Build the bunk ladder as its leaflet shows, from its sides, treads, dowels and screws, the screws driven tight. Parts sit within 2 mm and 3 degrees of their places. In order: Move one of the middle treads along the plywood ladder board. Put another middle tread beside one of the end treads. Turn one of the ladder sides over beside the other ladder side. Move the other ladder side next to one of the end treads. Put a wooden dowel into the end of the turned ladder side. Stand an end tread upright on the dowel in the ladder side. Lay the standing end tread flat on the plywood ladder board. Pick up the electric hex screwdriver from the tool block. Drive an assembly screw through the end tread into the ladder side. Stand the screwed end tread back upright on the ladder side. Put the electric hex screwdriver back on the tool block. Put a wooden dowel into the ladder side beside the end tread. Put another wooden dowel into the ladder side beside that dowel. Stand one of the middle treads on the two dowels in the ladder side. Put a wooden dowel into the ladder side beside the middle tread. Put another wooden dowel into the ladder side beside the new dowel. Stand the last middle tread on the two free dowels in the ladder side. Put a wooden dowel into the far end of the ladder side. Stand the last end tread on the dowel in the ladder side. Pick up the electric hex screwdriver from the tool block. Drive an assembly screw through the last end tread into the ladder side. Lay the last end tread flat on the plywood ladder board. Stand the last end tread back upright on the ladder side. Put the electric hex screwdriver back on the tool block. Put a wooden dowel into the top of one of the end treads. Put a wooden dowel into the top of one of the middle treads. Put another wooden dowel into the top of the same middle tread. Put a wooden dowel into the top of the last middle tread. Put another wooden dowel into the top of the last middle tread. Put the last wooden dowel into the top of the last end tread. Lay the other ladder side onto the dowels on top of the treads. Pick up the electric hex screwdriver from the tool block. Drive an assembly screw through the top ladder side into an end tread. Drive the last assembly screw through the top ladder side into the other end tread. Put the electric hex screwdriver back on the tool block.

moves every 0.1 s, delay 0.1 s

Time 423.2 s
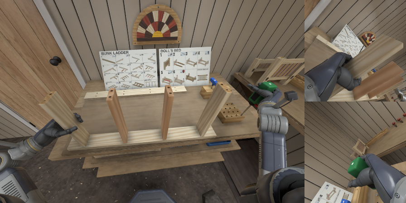C546 R631584361488502599599498512017t511513628i524548612m505541615r488547616l463584609e593628244 L421600317598501518518498402035t516478622i521425624m504432625r488426621l473417609e425636233 E496545

R499474498e518488503 L497499522485500499500
R499469498e520486506 L497500524483500499500
R499467499e520484508 L497501525483500498500
R498469499499499499500e520483507 L497503525483500498500
R494476499499498496500e516486503 L497505524483500499500
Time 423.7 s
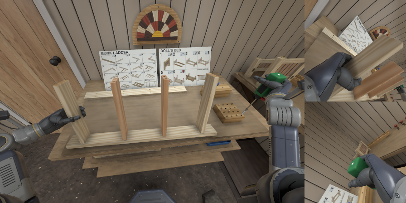C546 R631571360488502599599498512017t511513628i524548612m505541615r488547616l463584609e603620247 L420601329598503517517471406035t516478622i521425624m504432625r488427621l473417609e409629238 E496545

R489486500498497493500e511490499 L497506523483500499500
R483497502497494489500e506495494 L497507522483500499500
R477505503496492485500e502498490 L497508522484500499500
R475510503496492484500e502498488 L497510521484500499500
R474511502496492484500e503497488 L498511520484500498500t502450477r501509498l501505500
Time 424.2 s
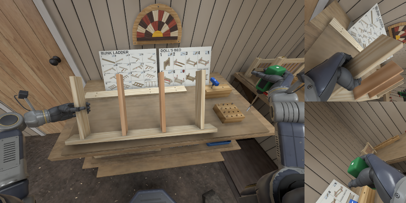C546 R623568362479510597595480522017t511513628i524548612m505541615r488547616l463584609e606617243 L419605342599506515516442420035t516477622i521424624m504432625r487427621l473418609e398619247 E496545

R473511501495493483500e503497489 L498512519484500499500
R471511499495493482500e502497490 L498512519484500499500
R469511498496493482500e502497491 L498514518484500499500
R468512498496493483500e502497492 L498515517484500499500
R467511497496493483500e502497493 L498516516484500499500
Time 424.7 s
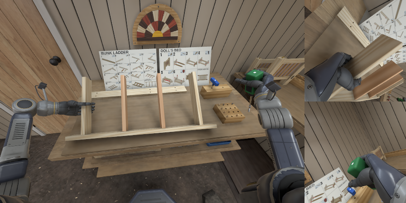C546 R607576362472525593581454536017t511513628i524548612m505541615r488547616l463584609e606617238 L418613353599507513513419443035t515477622i521424624m504432625r488427621l473417608e392609259 E496545

R466511495496494483500e502497494 L499517515484500499500
R465512494496494482500e502498495 L499518513485500500500
R464512493496494482500e501498496 L499517511486500500500
R463512492496495482500e501498498 L500515508487501500500
R462512490496495482500e502498499 L500513506489501500500
